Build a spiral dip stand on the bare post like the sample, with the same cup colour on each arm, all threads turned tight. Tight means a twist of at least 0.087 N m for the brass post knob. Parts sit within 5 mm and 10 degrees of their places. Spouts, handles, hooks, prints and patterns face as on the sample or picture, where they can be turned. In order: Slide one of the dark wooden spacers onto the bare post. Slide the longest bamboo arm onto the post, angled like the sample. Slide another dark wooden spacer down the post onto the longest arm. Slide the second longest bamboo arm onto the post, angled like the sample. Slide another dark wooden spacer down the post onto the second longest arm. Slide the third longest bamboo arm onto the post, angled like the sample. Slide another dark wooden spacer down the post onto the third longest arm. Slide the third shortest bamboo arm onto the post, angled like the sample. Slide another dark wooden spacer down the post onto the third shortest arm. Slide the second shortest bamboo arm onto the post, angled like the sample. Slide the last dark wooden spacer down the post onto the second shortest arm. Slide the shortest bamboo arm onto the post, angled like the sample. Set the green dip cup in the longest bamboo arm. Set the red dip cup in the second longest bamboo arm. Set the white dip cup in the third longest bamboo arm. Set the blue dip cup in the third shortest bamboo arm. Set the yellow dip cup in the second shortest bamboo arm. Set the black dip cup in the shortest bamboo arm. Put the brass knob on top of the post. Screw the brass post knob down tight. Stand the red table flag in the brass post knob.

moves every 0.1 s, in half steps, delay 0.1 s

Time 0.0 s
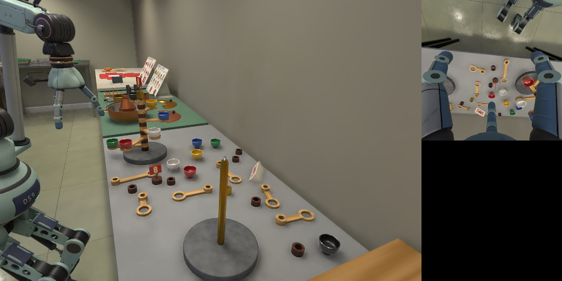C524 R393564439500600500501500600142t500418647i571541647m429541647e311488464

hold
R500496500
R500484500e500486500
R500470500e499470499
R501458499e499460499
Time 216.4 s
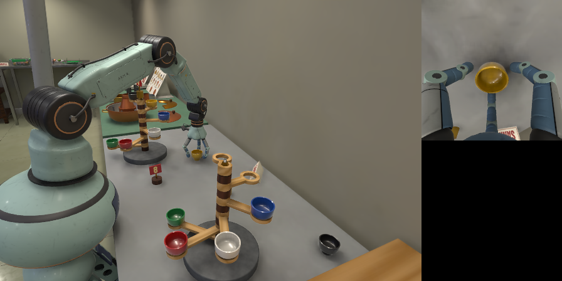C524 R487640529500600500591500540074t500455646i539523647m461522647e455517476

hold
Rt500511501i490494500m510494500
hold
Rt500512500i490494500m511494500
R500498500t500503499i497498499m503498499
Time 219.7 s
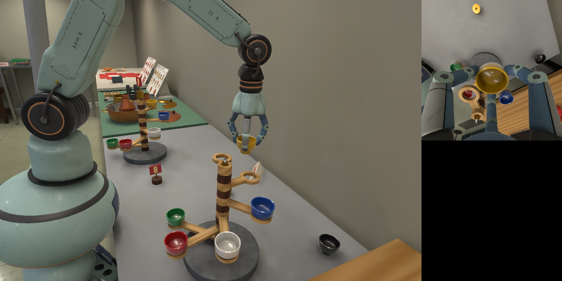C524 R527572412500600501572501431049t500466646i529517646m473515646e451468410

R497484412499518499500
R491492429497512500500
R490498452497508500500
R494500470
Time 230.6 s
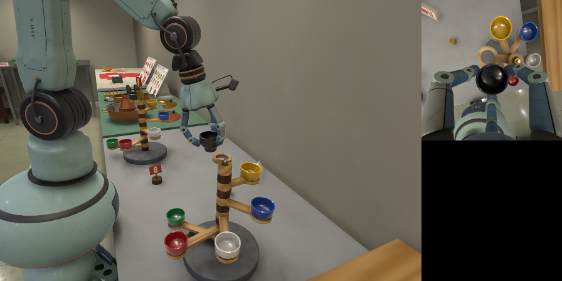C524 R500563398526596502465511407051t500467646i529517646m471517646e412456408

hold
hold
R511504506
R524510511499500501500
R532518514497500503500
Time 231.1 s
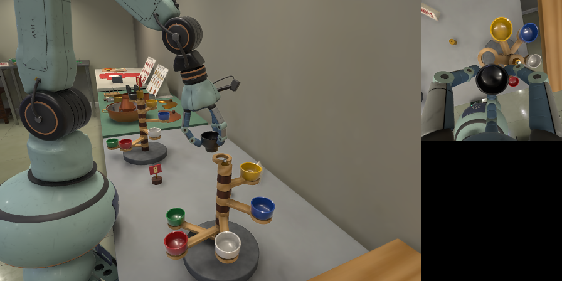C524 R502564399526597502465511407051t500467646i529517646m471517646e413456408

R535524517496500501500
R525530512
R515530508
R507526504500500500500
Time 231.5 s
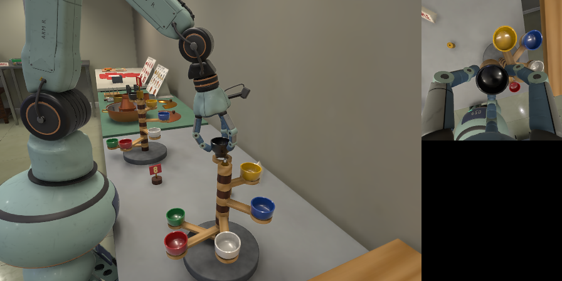C524 R508569401525597499465508407051t500467646i529517646m471517646e422457407

R501520501
R500518500
R500514500
hold
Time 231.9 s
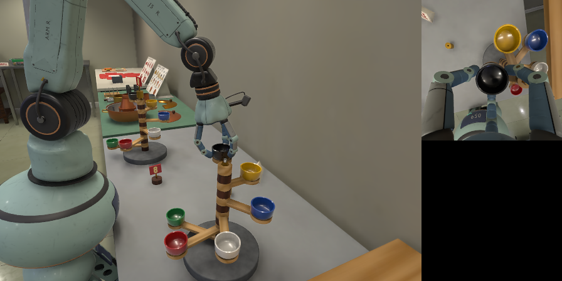C524 R509574402525597499465508407051t500467646i529517646m471516646e426458407

hold
Ri489493497m511493497
hold
R500500500
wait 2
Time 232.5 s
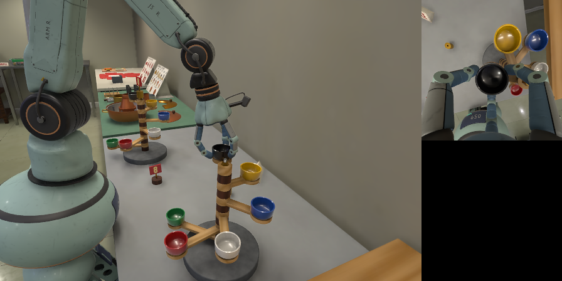C524 R509574402525597499465508407051t500466646i530516646m471516646e427458407

hold
R500500500
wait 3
Rm510492496
R500504500t500505499i495497499m505496499
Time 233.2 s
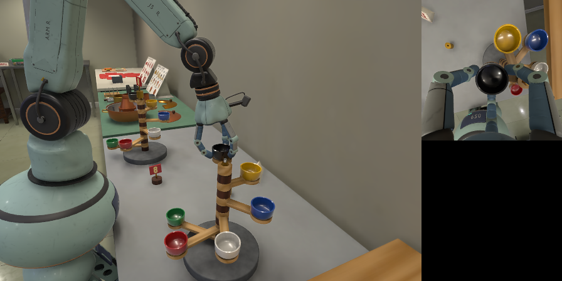C524 R509574402525597499465508407051t500466646i530516646m471516646e426458407

Rt500499500i501500500m500501500
R500504500t500498500i502501500m498502500
R500502500t500496500i503502500m496502500
R500486500t500490500i508506500m491505500
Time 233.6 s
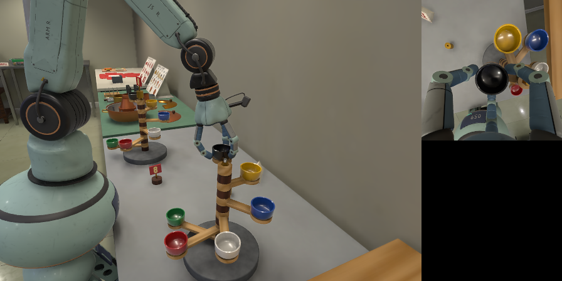C524 R509574402525597499465508407055t500464647i532517646m470517646e427458407

R500470500t500491500
R498458513499494501500t500494500
R498456530498486504500
R497476561494468508500
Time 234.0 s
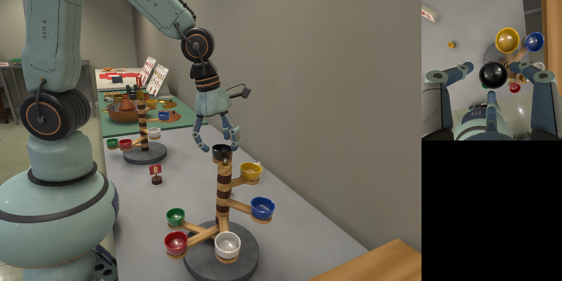C524 R508567404524597499468507406073t500455647i539522646m462521646e423457408

R499502586491450511500
R503528588490438512500
R509544577490430510500
R515558566490426510500
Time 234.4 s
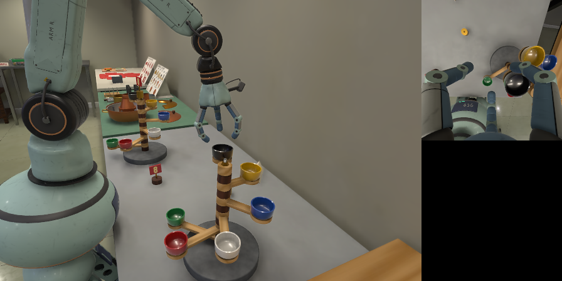C524 R508569420516599500505499400074t500455647i539522646m461522646e426458410

R517564559491426508500
R517566553493426507500
R517568550491426505500
R518572549493426504500
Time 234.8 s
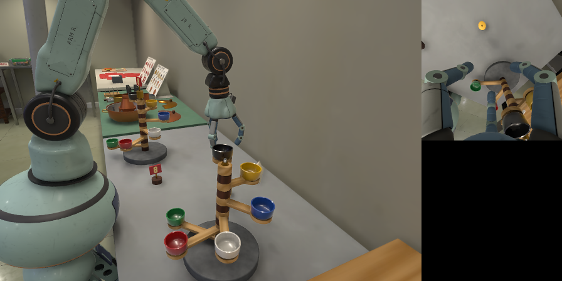C524 R512583433510600500558494419074t500455647i539522646m461522646e440463415

R518574549494426505500
R521574549496424507500
R520576547497426506500
R520580547498426504500
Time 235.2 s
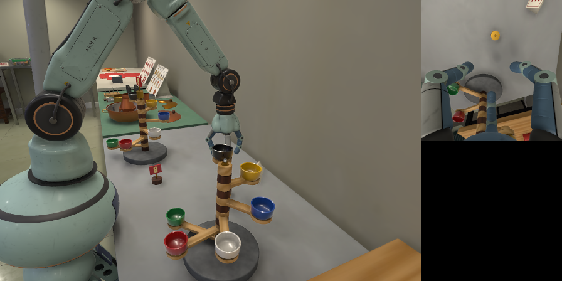C524 R516599443505600499593495463074t500455647i539522646m461522646e455472423

R520580547498426504500
R518584546498426504500
R517586544498430504500
R513580534500444503500
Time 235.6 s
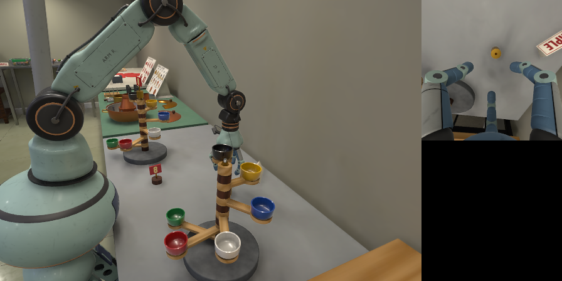C524 R520617453501600499599499517074t500455647i539522646m461522646e468485431

R509568522501462501500
R505548511503480500500
R501530504
hold
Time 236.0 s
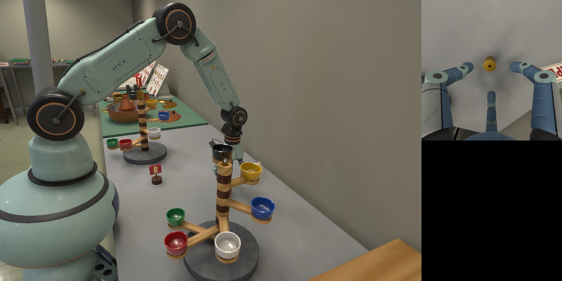C524 R522630458500600500591500541074t500455647i539522646m461522646e475497436

hold
hold
R500500500
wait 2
R499512499t500512500i490494500m510495500
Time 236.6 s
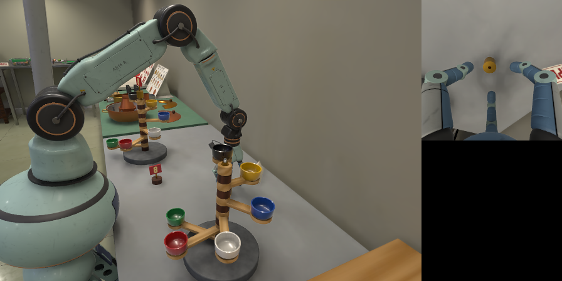C524 R521631458500600500592500540074t500455647i539522646m461522646e476498437

R497526494
R497538494t500511500i490494500m509495500
R496542496t500504499i495497499m505497499
R497536497t500502500i497499500m502499500
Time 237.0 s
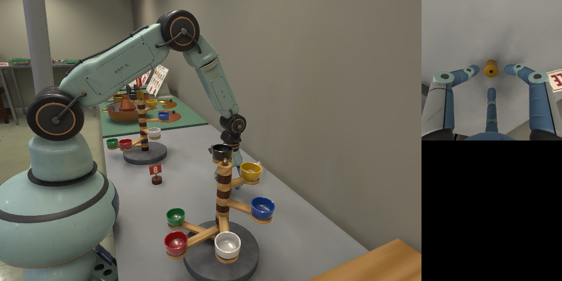C524 R521637457500600500592500540051t500467647i529517646m471517646e478501437

R499528499t500505499i495498499m505497499
R500520500t500499500i501501500m499500500
R500516500t500505499i494496499m506497499
R500508500t500498501i501501501m499501501
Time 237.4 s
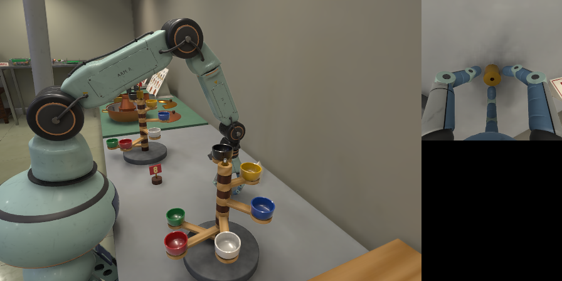C524 R521642457500600500592500540046t500469646i527516646m473515646e480505438

Rm499501501
hold
R500500500t500499500
Rt500507500i495497500m505497500
Rt500513500i490494500m510494500
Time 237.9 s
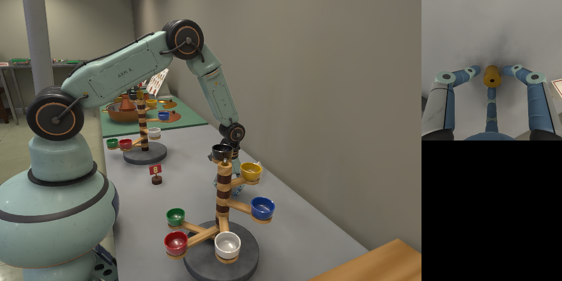C524 R521643457500600500592500540047t500468647i527516647m473516647e481506438

Rt500509500i493495500m508495500
Rt500504498i494496498m506496498
R500498500t500507496i490493495m509495495
R500484500t500511495i486491493m513493493
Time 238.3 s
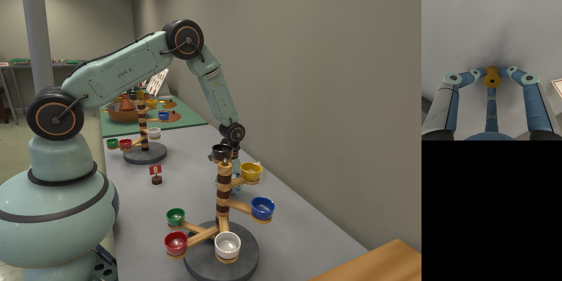C524 R521643457500600500592500540029t500477647i520512647m481511646e481506438

R500464497500498500500t500509497i490493495m508495496
R500436489500488500500t500508497m507496497
R504414477500478500500i490493495
R508400465500466500500t500509496i488492494m509495496
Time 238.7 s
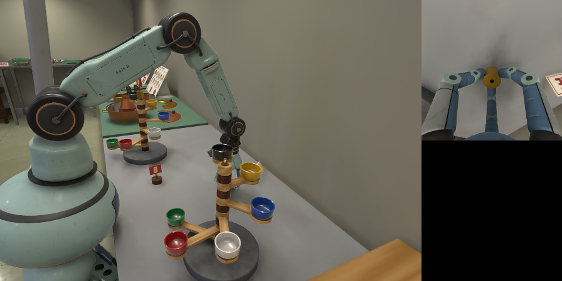C524 R521636456500600500590500544025t500479646i519511646m483509644e478500436

R507402455500460500500t500511495i487491493m511494495
R507402449499454501500i486491492
R509404448499452501500
R509406445499452501500
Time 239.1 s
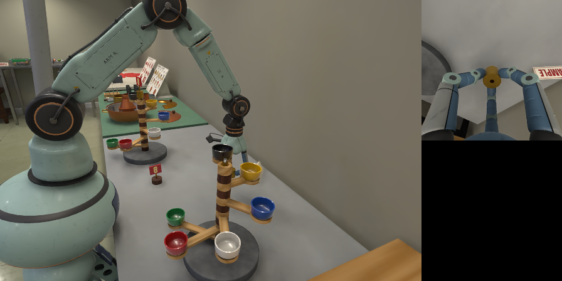C524 R522614447500600500574499568025t500479646i518511646m484509645e469486428

R507408444497452500500
R507410444497450500500
R506408442500450500500
R506408439500452500500
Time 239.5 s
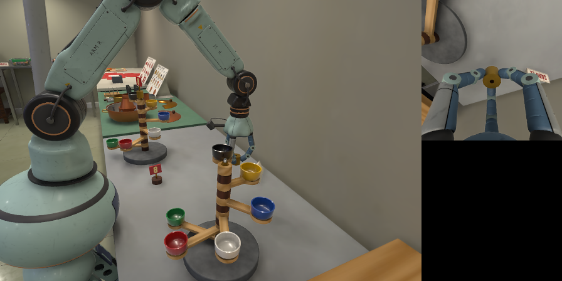C524 R524594435500600500545500590025t500479646i518511645m483509645e460475420

R503410439497454500500i487490493m512494494
R499412435497454500500
R495416433500454500500
R490420428500456500500
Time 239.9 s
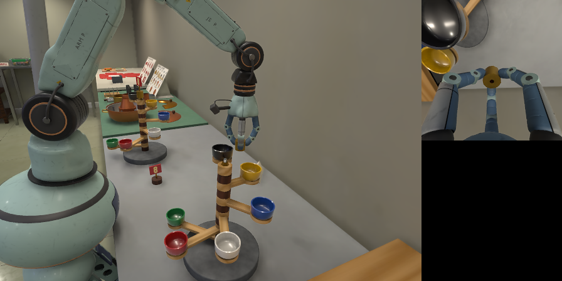C524 R524575421501600499511500599025t500479646i518511645m484509645e450468413

R481430422499456499500
R467446415499458499500
R455466416499462501500
R454482428497470503500
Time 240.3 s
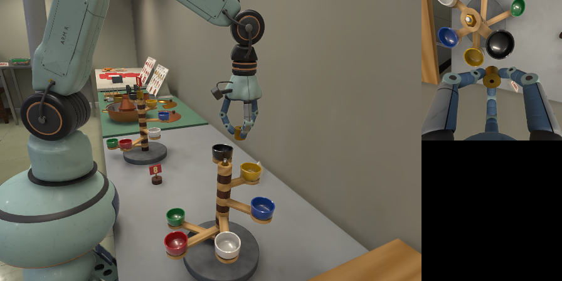C524 R520560404502600500479500598025t500479646i518511646m484509645e440462407

R460492439499476501500
R473498460499484501500
R482498475499490501500
R492500488
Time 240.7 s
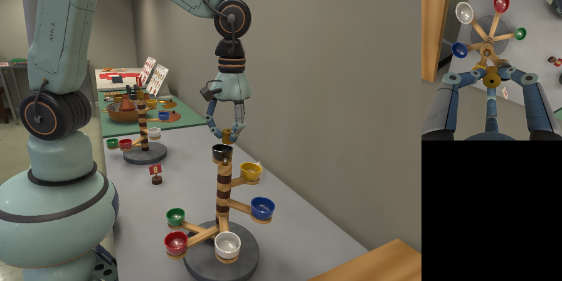C524 R512558391501600500461500592025t500479646i518511646m484509645e433460405

hold
hold
hold
hold
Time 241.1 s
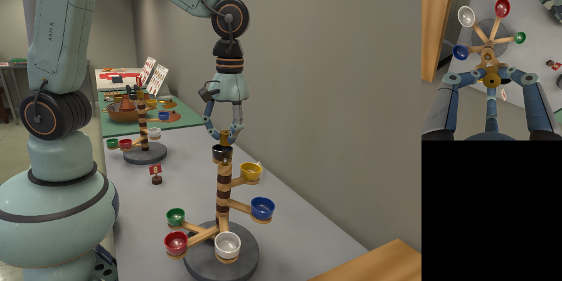C524 R511558390500600500459500591025t500479646i518511646m484509645e433460405

R500500497
R500502494
R499504490
R499506490
R499506490i487489493m511493494
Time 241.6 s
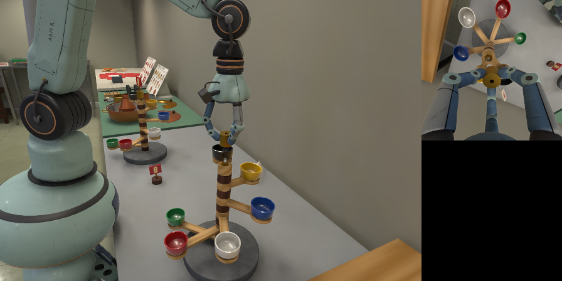C524 R511558389500600500459500591025t500479646i518511646m484509645e433460404

R499506490
R499506490
R499508493
R499508493
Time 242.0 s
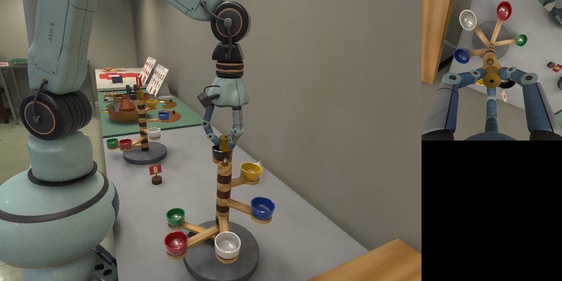C524 R510560387500600500459500591025t500479646i519510646m484509644e434460404

R499508493
R499508493
R499508493
R500510494
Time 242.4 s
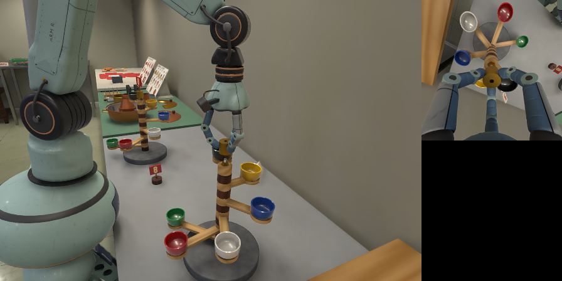C524 R510562385500600500459500591025t500479646i519510646m484509644e435460403

R500510497
R499512499
R500512500
R500510500
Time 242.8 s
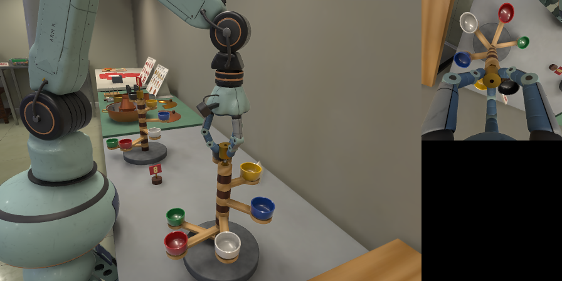C524 R510564384500600500459500591025t500479646i519510646m484509644e436461403

R500510500
R500510500
R500500500
Rm509494496
